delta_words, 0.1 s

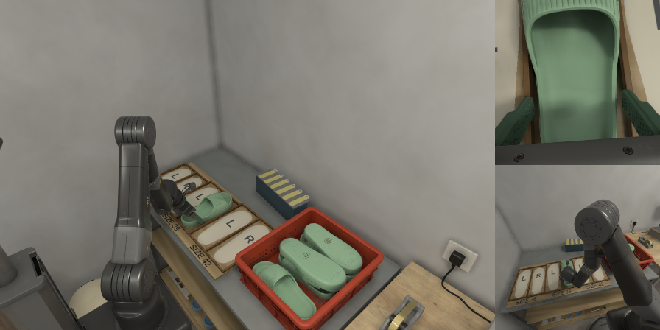R -271 991 1072, 36 88 31, 62 2 -78, 98. Base. Camera 1034, -2 56 83, 100 3 0

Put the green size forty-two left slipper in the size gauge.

R up 13 B500500500
